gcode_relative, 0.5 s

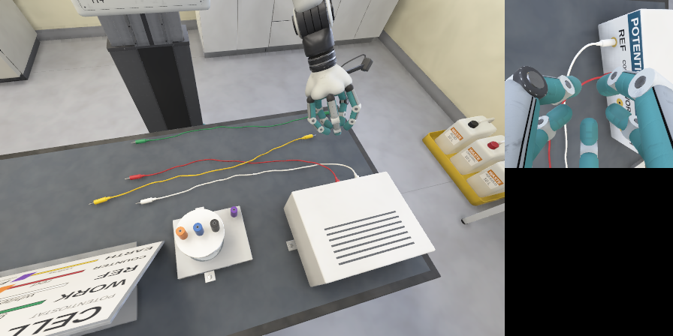R 530 469 1003, 55 28 -79, 52 -85 6, 33, tips 0 -25 146, 24 -8 147, 15 20 147, -14 20 147, -24 -7 146. Base. Camera 853 133 1444, -48 18 -86, 25 97 6

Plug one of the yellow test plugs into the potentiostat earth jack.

G91 G1 X-19.6 Y0.5 Z-4.9 A-0.1 B4.8 C10.0 S33.2
